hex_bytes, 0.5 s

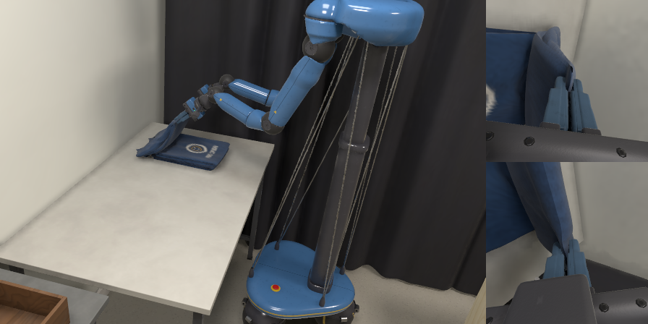R -183 724 2025, -73 66 16, -65 -75 14, 7. L -228 723 1808, -73 66 16, -65 -75 14, 7. Base. Camera 945, 5 45 89, 99 -10 0

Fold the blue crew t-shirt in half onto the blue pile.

80255F7A08268127F1F287FF562798840806815EFA800800800
